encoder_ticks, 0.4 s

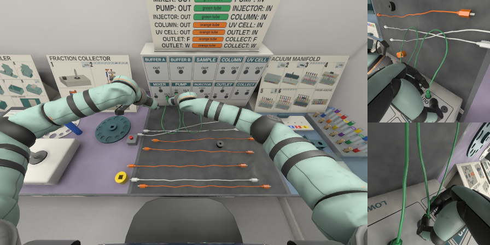R joints 70 21 -66 72 33 -46 -32, 660 42 945, 94 -14 -31, 0 91 -41, 2, tips 15 28 90, 15 50 92, 6 37 62. L joints 64 57 -56 110 75 -76 -25, 555 164 989, 71 32 -62, 0 89 46, 13, tips 14 -21 91, 14 -58 91, 5 -36 62. Torso joints 270. Base. Head 0 46. Camera 124 1 1391, 62 0 -78, 0 -100 0
2849,2286,1301,2868,2428,1523,1682,2,15,28,90,15,50,92,6,37,62,2780,2697,1415,3305,2905,1188,1760,13,14,-21,91,14,-58,91,5,-36,62,270,0,0,2048,2049,2571

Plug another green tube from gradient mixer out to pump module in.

2857,2283,1300,2857,2437,1528,1675,0,16,39,85,17,38,85,6,37,59,2780,2696,1415,3303,2905,1189,1759,13,14,-21,90,14,-58,91,5,-37,62,270,0,0,2048,2049,2571
